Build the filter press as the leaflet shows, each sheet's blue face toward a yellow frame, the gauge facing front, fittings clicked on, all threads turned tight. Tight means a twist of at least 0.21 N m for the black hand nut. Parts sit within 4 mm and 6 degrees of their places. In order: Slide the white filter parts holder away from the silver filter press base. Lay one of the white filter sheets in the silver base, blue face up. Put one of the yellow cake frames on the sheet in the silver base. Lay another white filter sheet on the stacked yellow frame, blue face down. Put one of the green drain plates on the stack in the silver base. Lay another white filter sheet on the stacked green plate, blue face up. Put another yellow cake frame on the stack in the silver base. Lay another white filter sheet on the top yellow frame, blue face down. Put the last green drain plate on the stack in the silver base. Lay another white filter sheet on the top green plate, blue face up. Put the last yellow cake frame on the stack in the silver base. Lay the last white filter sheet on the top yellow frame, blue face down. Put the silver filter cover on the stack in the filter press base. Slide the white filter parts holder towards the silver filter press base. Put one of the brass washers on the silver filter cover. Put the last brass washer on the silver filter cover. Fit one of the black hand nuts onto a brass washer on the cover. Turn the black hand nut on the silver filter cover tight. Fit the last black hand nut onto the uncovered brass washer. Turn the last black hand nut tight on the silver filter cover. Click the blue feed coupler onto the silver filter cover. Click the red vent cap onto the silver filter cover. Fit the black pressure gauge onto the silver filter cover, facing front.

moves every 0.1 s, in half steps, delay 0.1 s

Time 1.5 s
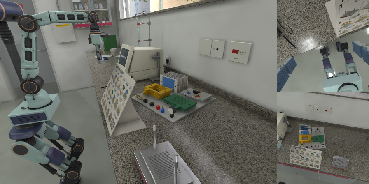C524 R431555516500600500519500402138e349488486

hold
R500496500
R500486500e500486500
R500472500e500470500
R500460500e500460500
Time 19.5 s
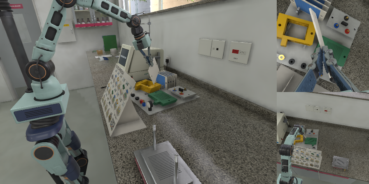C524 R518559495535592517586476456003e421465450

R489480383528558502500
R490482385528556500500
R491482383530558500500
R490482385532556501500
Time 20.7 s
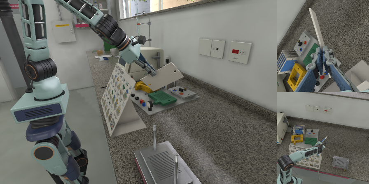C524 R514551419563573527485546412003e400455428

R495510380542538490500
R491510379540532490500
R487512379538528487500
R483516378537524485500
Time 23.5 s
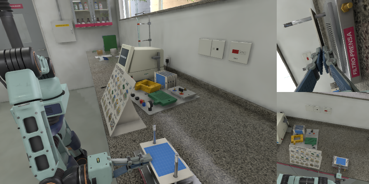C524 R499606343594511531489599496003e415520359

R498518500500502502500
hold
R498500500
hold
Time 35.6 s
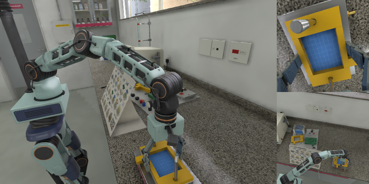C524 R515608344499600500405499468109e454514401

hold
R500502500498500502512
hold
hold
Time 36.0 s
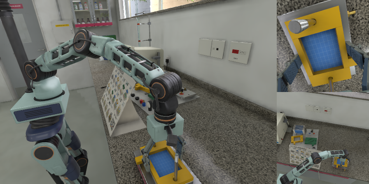C524 R515608344499600500405499468115e454514401

R500500500500500500500
R500494500
R500466500
R500432500
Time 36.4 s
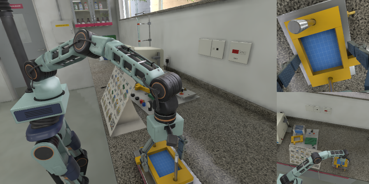C524 R515607344498600500405499468121e454514401

R500406498
R500394502
R501400522e491460521
R505410549502502500500
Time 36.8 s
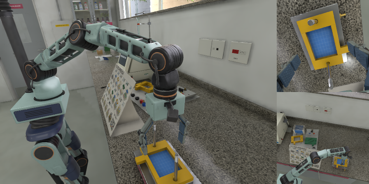C524 R515586344499600500405499468121e451506402

R510440584502502498500
R515466607502500498500
R515484621504498501500
R516492624504498501500
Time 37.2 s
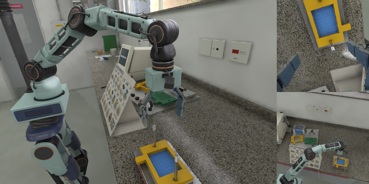C524 R517575364501600502405501469121e449493414

R515496621504498499500
R515498621504496499460
R514498623504496499460
R514500623502498498460
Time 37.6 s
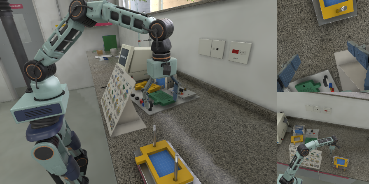C524 R521574391502600504406503467117e446485429

R513500621502498498460
R513500619502496498460
R513500621504496499460
R513500621505496497460e488494553
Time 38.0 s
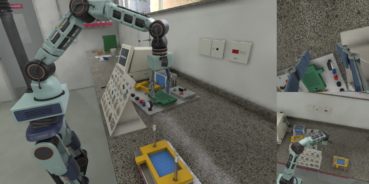C524 R524574422503600506407505465056e442480444

R512500623503496496461
R512500623503496496500
R513502621503496494500
R513504619503496492500
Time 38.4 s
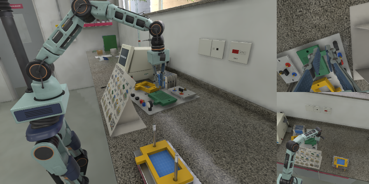C524 R526574445506600508408508462017e440480453

R512504625503496492500
R511504621503496494500
R511506621503496494500
R511506621503498492500
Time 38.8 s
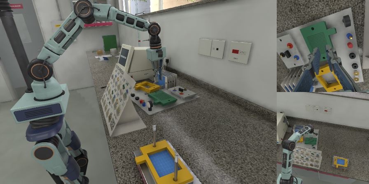C524 R529575476511599510410514459017e437482466

R508504622503498490500
R508504622503496490500
R510506623503496490500
R511506621503498490500
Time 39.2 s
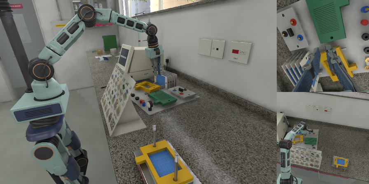C524 R531576500516598512411520458017e436485474

R510508623503498490500
R511512619504496488500
R515522619506496485500
R518530614506498485500
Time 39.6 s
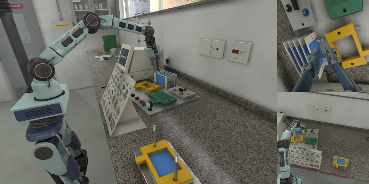C524 R533578527523596514414527456017e436494484

R517534591504500486500
R517534563504500486500
R512520532
R505506507
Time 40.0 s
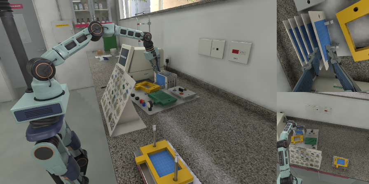C524 R537586545533593517418537457017e437505493

hold
hold
R510514499
R518530499500502500500
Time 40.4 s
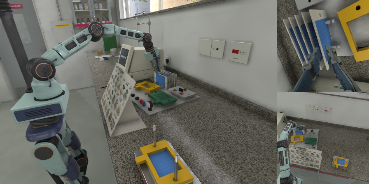C524 R538586545533593518418537457017e438507493

R518538501
R514532504
R508518503
R502506500
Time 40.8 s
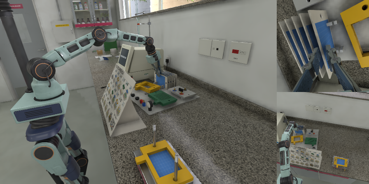C524 R541593545533593517417537458017e441512493

hold
hold
hold
R500500500500500500483
hold
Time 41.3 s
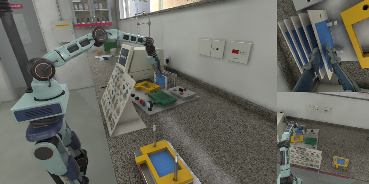C524 R541593545533593517417537458017e441513493

hold
hold
hold
hold
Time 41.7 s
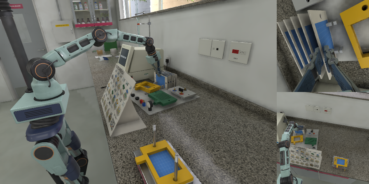C524 R540593545532593517417537457008e441513493

hold
hold
hold
R508472503
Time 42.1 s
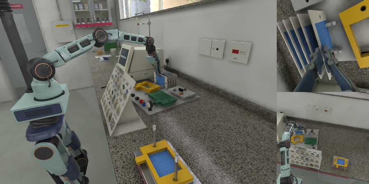C524 R540593545531594516417535457007e442514493

R506446503
R492424497
R478434485
R471440463507498493500
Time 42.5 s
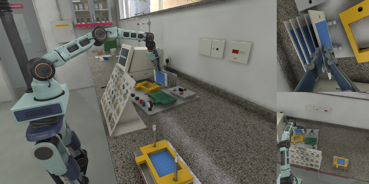C524 R538583544532593517417536457003e438504492

R461442434510496497500e445384462
R459444407512494500500
R463452394510496499500
R470464385510498501500
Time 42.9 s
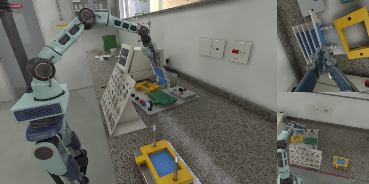C524 R532571531534591524419542458003e429485484

R475472379510498499500
R480478376508500497500
R482482376507502497500
R483484378507502497500
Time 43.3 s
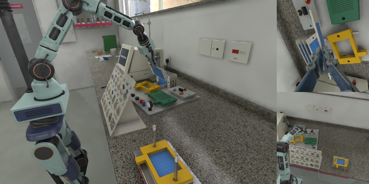C524 R526565504536588532421547461003e422469465

R486486377507502495500
R486486375507504493500
R484486374507506493500
R484488374507506491500
